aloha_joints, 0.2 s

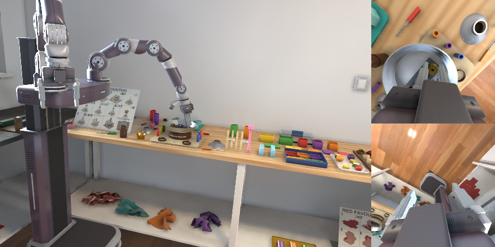R joints 46 3 20 115 0 42 0, 277 -408 1136, 0 0 -100, -71 -70 0, 94. L joints 24 56 23 71 -7 16 12, 530 410 905, 22 14 -97, 50 -87 -1, 26. Torso joints 825. Base. Camera 922 -1208 1337, -24 94 -25, 96 26 6
[0.427, 0.970, 0.393, 1.245, -0.121, 0.272, 0.208, 0.28, 0.798, 0.052, 0.351, 2.012, 0.006, 0.729, -0.006, 1.00, 0.825, 0.000, 0.000, 0.000]

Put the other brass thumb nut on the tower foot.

[0.426, 0.985, 0.396, 1.235, -0.124, 0.266, 0.212, 0.21, 0.798, 0.052, 0.351, 2.012, 0.006, 0.729, -0.006, 1.00, 0.825, 0.000, 0.000, 0.000]
